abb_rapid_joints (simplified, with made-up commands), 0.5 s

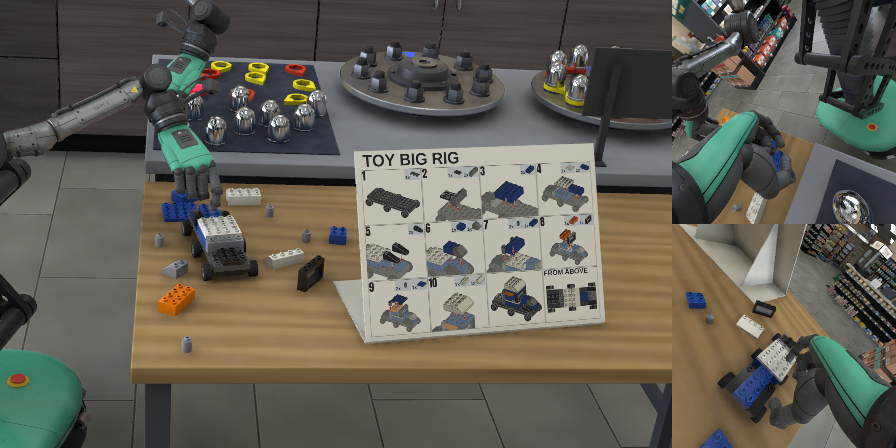R joints 35 3 -45 87 -17 -99 83, 532 -43 85, 11 2 -99, 72 -69 7, 40, tips 15 9 115, 15 85 117, 6 43 74, -10 41 66, -21 39 59. L joints 91 61 -107 101 124 -63 -85, 394 191 121, -1 1 -100, 36 93 1, 5, tips 18 -32 106, 18 -61 108, 7 -43 74, -10 -41 66, -22 -39 60. Torso joints 302. Base. Camera 1015 -1747 969, -12 88 -46, 98 18 8
T_ROB_R: MoveAbsJ [34.9,3.1,-45.5,87.1,-16.8,-98.9,83.4], v10, fine, tool0;
T_ROB_R: g_MoveTo 39.6;
T_ROB_R: Set_thumb [14.8,9.2,115.4];
T_ROB_R: Set_index [15.4,84.6,116.6];
T_ROB_R: Set_middle [6.1,43.1,73.6];
T_ROB_R: Set_ring [-9.7,40.5,65.6];
T_ROB_R: Set_little [-20.9,39.1,59.1];
T_ROB_L: MoveAbsJ [91.2,61.1,-107.4,101.3,123.6,-63.2,-85.2], v10, fine, tool0;
T_ROB_L: g_MoveTo 5.0;
T_ROB_L: Set_thumb [17.8,-32.3,106.5];
T_ROB_L: Set_index [18.0,-61.4,107.7];
T_ROB_L: Set_middle [6.6,-43.4,74.3];
T_ROB_L: Set_ring [-9.7,-40.7,66.0];
T_ROB_L: Set_little [-21.6,-39.3,59.5];
Set_torso [302.2];
Set_base [0.0,0.0,0.0];

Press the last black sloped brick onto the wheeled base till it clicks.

T_ROB_R: MoveAbsJ [40.3,-1.4,-45.1,78.5,-16.6,-106.0,86.7], v80, fine, tool0;
T_ROB_R: Set_thumb [14.8,9.1,115.4];
T_ROB_R: Set_index [15.4,84.5,116.7];
T_ROB_R: Set_middle [6.1,43.1,73.7];
T_ROB_R: Set_ring [-9.7,40.6,65.0];
T_ROB_R: Set_little [-21.5,39.2,58.4];
T_ROB_L: Set_thumb [17.9,-32.7,106.5];
T_ROB_L: Set_index [18.0,-60.8,107.5];
T_ROB_L: Set_middle [6.5,-43.5,74.1];
T_ROB_L: Set_ring [-9.7,-40.7,65.3];
T_ROB_L: Set_little [-21.5,-39.4,59.6];
Set_base [0.0,0.1,0.0];
